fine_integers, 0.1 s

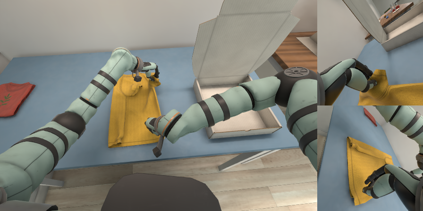R 343 45 47, 2 -12 -99, 63 77 -8, 6, tips 12 30 104, 18 49 105, 3 49 105. L 603 75 84, 3 -18 -98, -71 69 -15, 2, tips 14 -34 103, 18 -48 105, 3 -47 104. Base. Head 5 50. Camera 126 7 572, 55 6 -83, 9 -100 -1
34342,4461,4709,10381,29026,-1634,624,1228,3009,10420,1787,4887,10537,309,4897,10523,60251,7470,8447,11842,-28552,2799,159,1358,-3357,10323,1755,-4827,10497,322,-4725,10435,0,0,0,872,8724

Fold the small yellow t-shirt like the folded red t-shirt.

34885,4081,4556,10685,29032,-1256,1279,1229,2452,10419,1788,5396,10533,309,5411,10521,60254,7491,8442,11842,-28553,2802,0,1373,-4075,10092,1717,-4158,10266,337,-4512,10345,-4,9,-1,898,8717
